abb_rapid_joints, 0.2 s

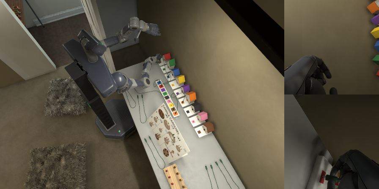R joints -2 48 -60 40 -5 -30 2, 694 -14 40, 56 -40 -73, 59 81 1, 1, tips 17 35 106, 18 56 108, 6 45 63, -10 42 56, -22 42 51. L joints -12 92 -34 75 27 -105 -23, 557 -52 552, 56 32 -76, -50 87 0, 12, tips 18 -28 106, 18 -65 107, 7 -44 75, -10 -41 66, -21 -39 59. Torso joints 617. Base. Camera -173 -831 1607, 26 36 -89, 77 -64 -3
T_ROB_R: MoveAbsJ [-2.4,47.6,-60.5,39.8,-5.0,-29.8,1.7], vmax, fine, tool0;
T_ROB_R: g_MoveTo 0.9;
T_ROB_R: Set_thumb [16.6,34.6,106.0];
T_ROB_R: Set_index [18.4,56.2,108.4];
T_ROB_R: Set_middle [6.4,44.7,63.1];
T_ROB_R: Set_ring [-10.4,42.4,56.0];
T_ROB_R: Set_little [-22.0,42.0,51.0];
T_ROB_L: MoveAbsJ [-12.3,91.7,-33.8,74.9,26.6,-104.7,-23.4], vmax, fine, tool0;
T_ROB_L: g_MoveTo 11.7;
T_ROB_L: Set_thumb [17.6,-28.0,106.3];
T_ROB_L: Set_index [17.6,-65.4,107.4];
T_ROB_L: Set_middle [6.5,-44.0,74.7];
T_ROB_L: Set_ring [-10.3,-40.6,66.0];
T_ROB_L: Set_little [-21.3,-39.5,59.3];
Set_torso [616.7];
Set_base [0.0,0.0,0.0];

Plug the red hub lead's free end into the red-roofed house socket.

T_ROB_R: MoveAbsJ [-2.7,47.5,-60.4,39.1,-5.2,-29.4,2.1], vmax, fine, tool0;
T_ROB_R: g_MoveTo 0.0;
T_ROB_R: Set_thumb [21.6,62.6,86.0];
T_ROB_R: Set_index [25.4,30.2,86.4];
T_ROB_R: Set_middle [6.4,44.7,63.9];
T_ROB_R: Set_ring [-10.4,42.5,56.9];
T_ROB_R: Set_little [-21.4,41.4,51.5];
T_ROB_L: MoveAbsJ [-12.3,91.7,-33.8,74.9,26.6,-104.7,-23.5], vmax, fine, tool0;
T_ROB_L: g_MoveTo 12.2;
T_ROB_L: Set_thumb [17.6,-27.1,106.2];
T_ROB_L: Set_index [17.6,-65.2,107.4];
T_ROB_L: Set_middle [6.5,-43.5,74.2];
T_ROB_L: Set_ring [-10.7,-40.2,66.2];
T_ROB_L: Set_little [-21.6,-39.4,59.6];
Set_base [0.0,0.1,0.0];
